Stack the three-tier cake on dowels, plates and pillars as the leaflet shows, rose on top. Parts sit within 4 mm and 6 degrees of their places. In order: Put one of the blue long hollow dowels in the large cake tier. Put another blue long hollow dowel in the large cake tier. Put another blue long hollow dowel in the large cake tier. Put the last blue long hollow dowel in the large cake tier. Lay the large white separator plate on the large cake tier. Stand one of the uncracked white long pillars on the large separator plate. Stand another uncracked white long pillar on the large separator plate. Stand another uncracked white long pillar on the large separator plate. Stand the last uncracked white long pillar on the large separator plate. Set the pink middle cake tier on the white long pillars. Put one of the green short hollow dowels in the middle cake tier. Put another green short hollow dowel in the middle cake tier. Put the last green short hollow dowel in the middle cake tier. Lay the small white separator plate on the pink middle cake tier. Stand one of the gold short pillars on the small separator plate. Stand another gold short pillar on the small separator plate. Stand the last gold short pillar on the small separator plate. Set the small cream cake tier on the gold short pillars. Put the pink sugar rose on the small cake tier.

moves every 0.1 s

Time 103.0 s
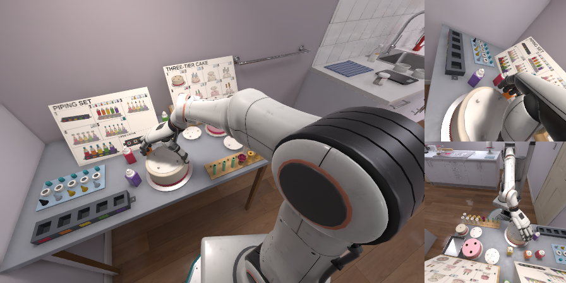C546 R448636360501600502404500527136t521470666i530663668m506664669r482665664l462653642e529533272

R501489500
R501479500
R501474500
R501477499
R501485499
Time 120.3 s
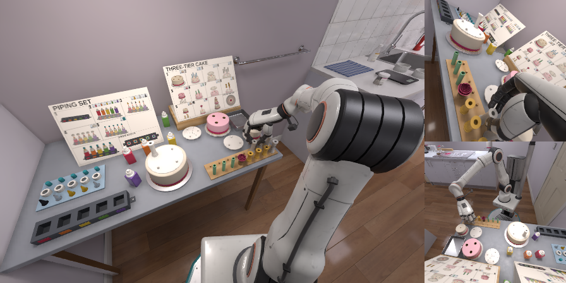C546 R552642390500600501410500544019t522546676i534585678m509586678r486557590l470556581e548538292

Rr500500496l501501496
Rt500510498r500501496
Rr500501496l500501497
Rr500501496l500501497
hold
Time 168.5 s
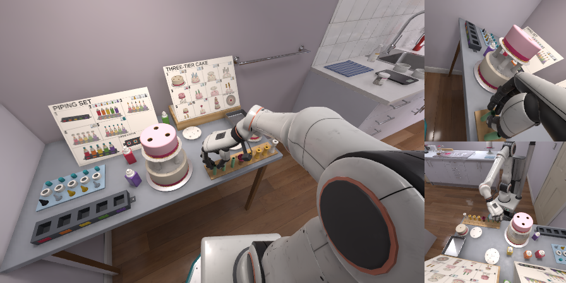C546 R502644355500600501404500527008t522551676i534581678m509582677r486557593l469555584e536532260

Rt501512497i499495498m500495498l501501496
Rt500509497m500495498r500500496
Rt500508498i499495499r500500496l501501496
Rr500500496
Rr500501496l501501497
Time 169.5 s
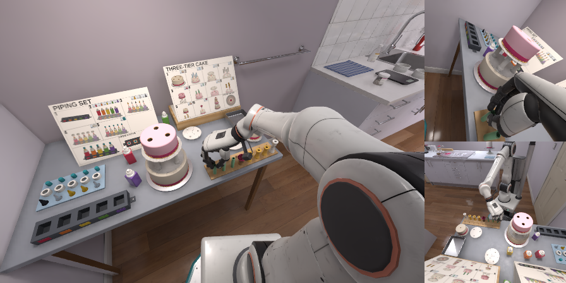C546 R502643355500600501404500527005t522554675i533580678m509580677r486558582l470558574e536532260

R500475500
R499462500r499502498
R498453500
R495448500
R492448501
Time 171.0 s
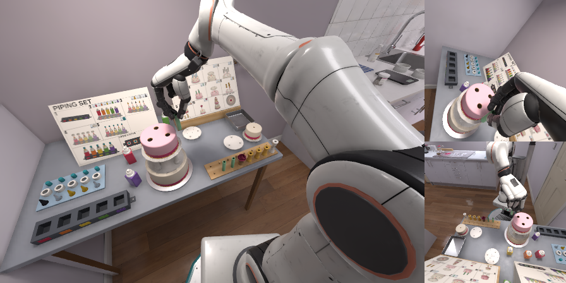C546 R465580363501600500404501527005t522554675i533580678m509580677r485560580l469559572e535532263

R451487511
R453490511
R463498508
R476506506t499508498r500502499
R489506502
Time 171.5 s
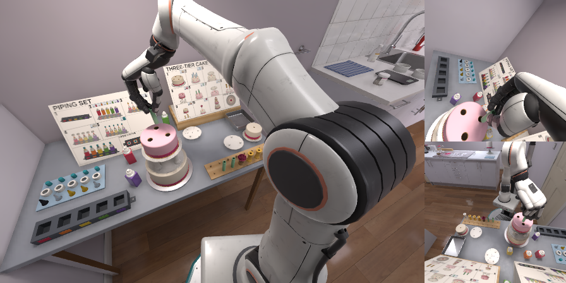C546 R445579368501600500404501527005t522554676i533580678m509580677r486561579l469559572e528533276

R498502501
hold
R501500499500500502500
R501500499
hold
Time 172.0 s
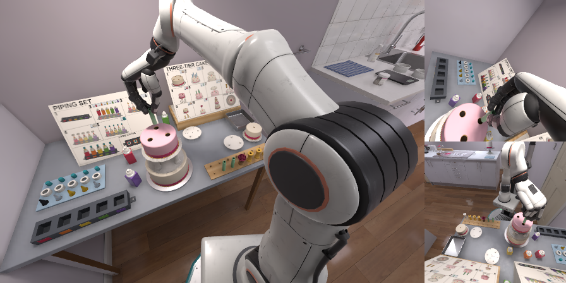C546 R445579368498600500404499527005t522554676i533579678m509580677r486561579l469559572e528533275

hold
hold
R502501500499500501500
R502503501498500502500
R502506501
R502508500
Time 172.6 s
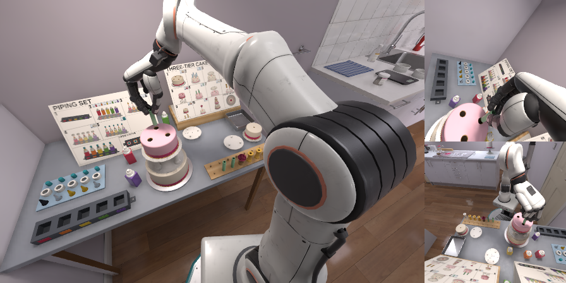C546 R445581369497600498404497527005t522554676i533579678m509580677r486561579l469559572e528533276

R501510499
R501513499
R501518499
R502523499
R501524499
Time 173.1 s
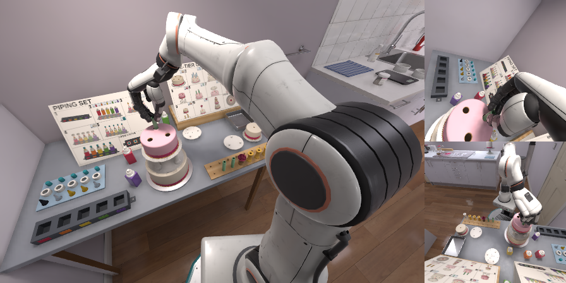C546 R445589369497600498404498527005t522554676i533579678m509580677r486561579l469559572e528533275

R501522499
R501512499
hold
hold
R502499499
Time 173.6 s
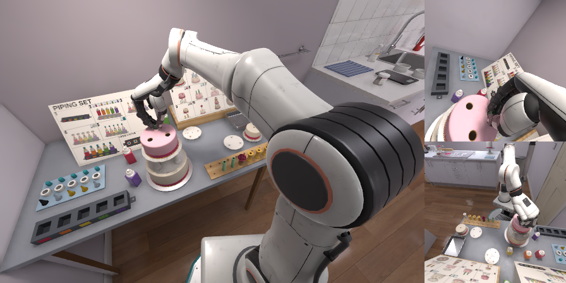C546 R445596369497600498404497527005t522554676i533579678m509580677r486561579l469559572e529533275

Rt500507498m500497499
Rt500502500i500499500m500499500
Rt500499500i500501500m500501500
Rt500499500i500501500m500501500
Rt500498500i500502500m500502500
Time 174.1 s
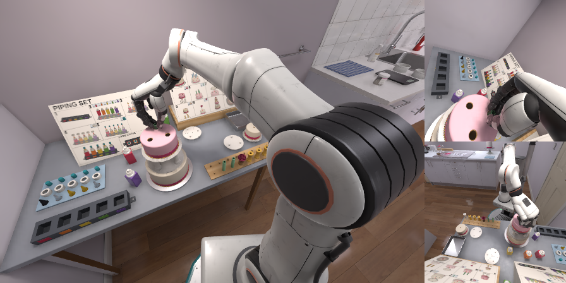C546 R445596369497600498404497527008t522552676i533581678m509582677r486561579l469559572e529533275

Rt500498500i500503500m500503500
Rt500494500i500507500m500506500r500499502l500499502
Rt500489500i500511500m500511500
Rr500497508l501497507
Ri500506500r500498505l501498505
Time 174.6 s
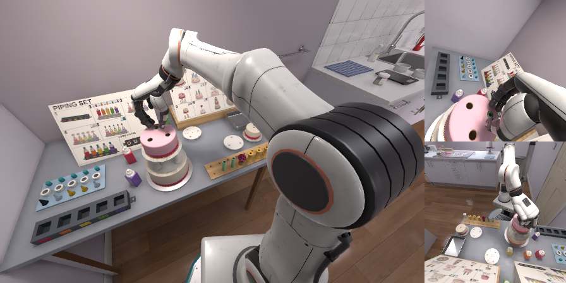C546 R445596369497600498404497527028t521542676i533591678m509592677r486560582l469558575e529533275

Rt500497500r500498509l502497505
Rr500499507l501498504
R502498499r500499507
R507489499r500500503l501500503
R516481498r500500502
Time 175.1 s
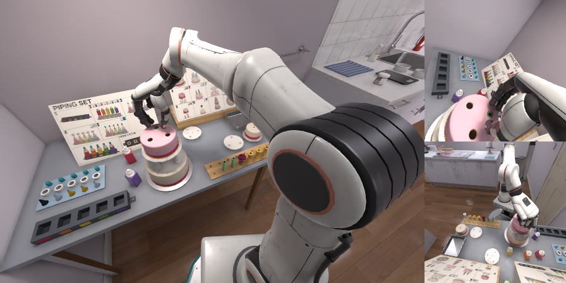C546 R446595368497600498404497527033t521539676i533593678m509594677r486557593l470554582e529533274

R532485496l500501502
R547495494500500499500
R554503492500500499500
R554508492
R553512493500500498500
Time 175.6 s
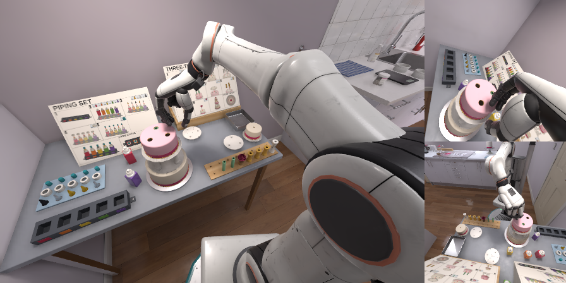C546 R469593365496600499404496527033t521539676i533593678m509594677r486557594l470555584e535532263

R552516494
R552519494
R550522493500500498500
R547527494
R545532494
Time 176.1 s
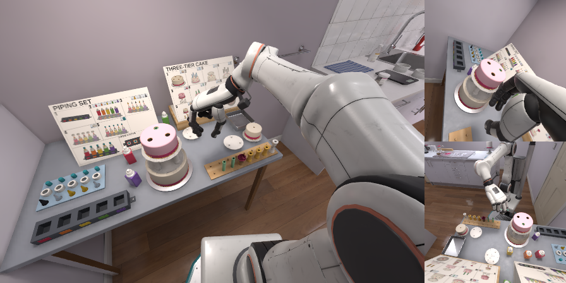C546 R496604362497600501404497528033t521539676i533593678m509594677r486557594l470555584e536532255

R540538495499500497500
R534542496
R526548497
R518550497
R510543498
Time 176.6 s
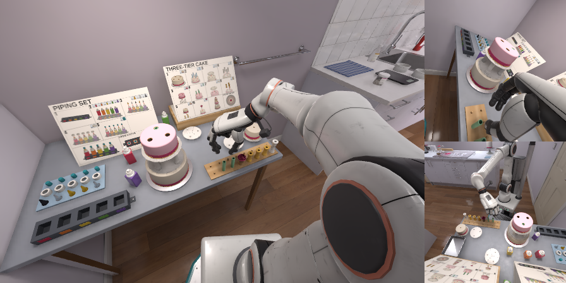C546 R512628360498600500404499528033t521539676i533593678m509594677r486557594l470555584e535532259

R504532499
R501517499
hold
hold
hold
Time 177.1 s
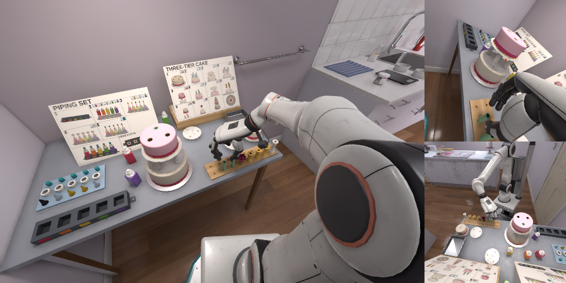C546 R513636360499600500404499528033t521539676i533593678m509594677r486557594l470555584e536532262

hold
R500506500501500500500t500504500i500496500m500496500
R500513500
R500517500i500496500
R500516500t500503500i500496500m500496500
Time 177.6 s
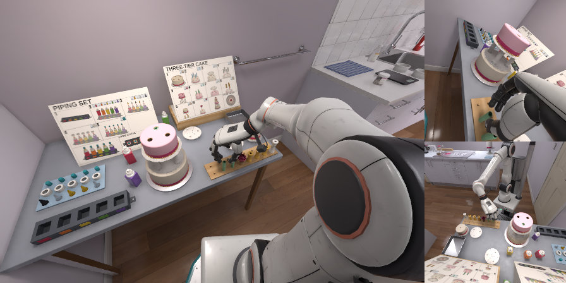C546 R513641360500600501404499528025t521543676i533590678m509590677r486557594l470555584e536532264

R500512499t500503500i500496500m500496500
R500506499i500496500
Rt500503500i500496500m500496500
Rt500503500
Rt500503500i500496500m500496500
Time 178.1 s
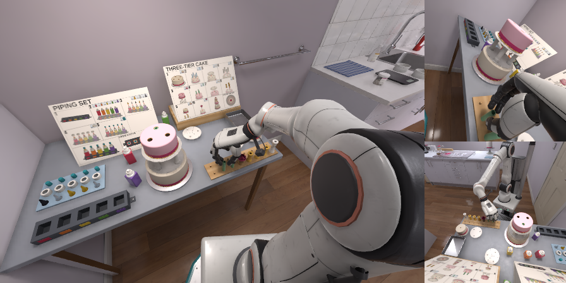C546 R513645360500600501404499528016t522547676i533584678m509585677r486557594l470555584e536532266

Rt500503500i500496500m500496500
Rt499503500i500496500m500496500
Rt499503500i500495500m500496500
Rt500501500i500495500m500496500
Rt500499500i500495500m500501500
